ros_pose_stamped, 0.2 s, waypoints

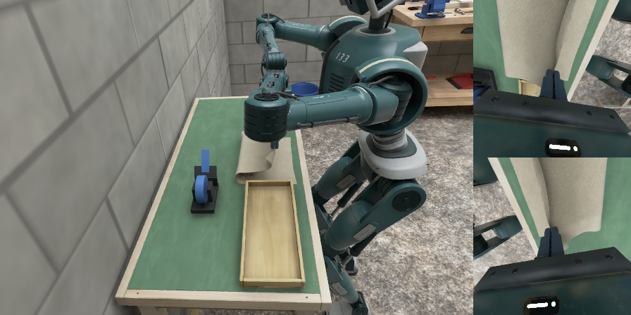R 299 -75 912, 0 1 -100, 100 -1 0, 2. L 303 75 908, 2 2 -100, -100 2 -1, 2. Base. Camera 319 936 1467, 10 -81 -57, -99 -8 -7
right_pose: {position: {x: 0.2993, y: -0.0746, z: 0.9120}, orientation: {x: -0.712, y: -0.702, z: -0.004, w: 0.003}}
right_gripper: {position: 0.0017}
left_pose: {position: {x: 0.3035, y: 0.0752, z: 0.9076}, orientation: {x: -0.700, y: 0.714, z: 0.004, w: 0.014}}
left_gripper: {position: 0.0018}
base: {forward: 0.0000, left: 0.0000, turn_left: 0.000}

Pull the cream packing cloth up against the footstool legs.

right_pose: {position: {x: 0.2951, y: -0.0750, z: 0.8747}, orientation: {x: -0.712, y: -0.702, z: -0.003, w: 0.005}}
right_gripper: {position: 0.0000}
left_pose: {position: {x: 0.2998, y: 0.0749, z: 0.8706}, orientation: {x: -0.700, y: 0.714, z: 0.004, w: 0.012}}
left_gripper: {position: 0.0000}
base: {forward: 0.0001, left: 0.0000, turn_left: 0.000}
